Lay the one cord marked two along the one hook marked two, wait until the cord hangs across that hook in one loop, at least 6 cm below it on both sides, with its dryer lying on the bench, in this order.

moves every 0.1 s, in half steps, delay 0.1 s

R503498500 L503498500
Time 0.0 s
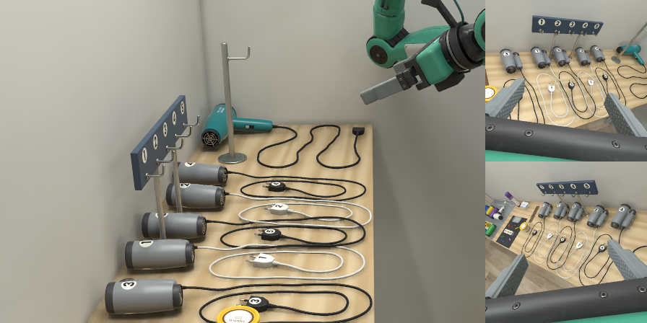C521 R559561688434555448457529586110e595613759 L551579535431547555557488581110e635625470

B505500500
B516500500
B530500500
B540500500
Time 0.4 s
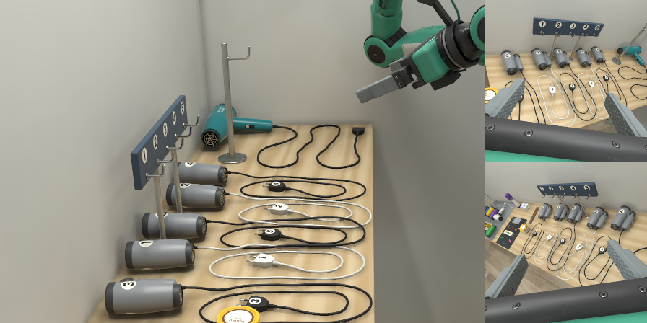C521 R556560687434554448457529586110e592613759 L547578535431547555557488581110e632625469

B542500500
B536500500
B525500500
hold
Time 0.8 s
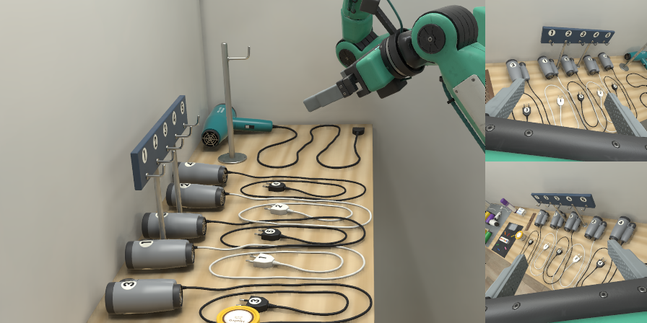C521 R536562685435555448458530586110e573613757 L527579533432548555557487581110e613624467

hold
hold
hold
hold
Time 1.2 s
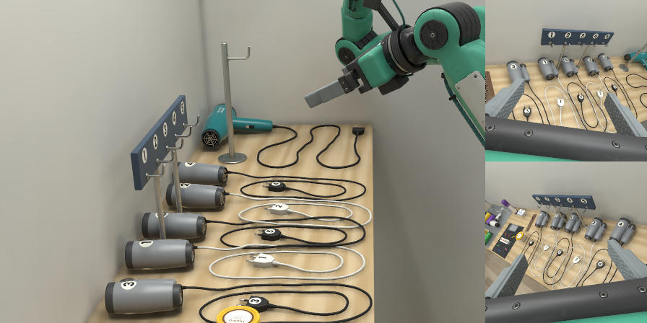C521 R538561686434555448457529586110e573613757 L529578533431547555557488581110e613624467

hold
hold
hold
hold
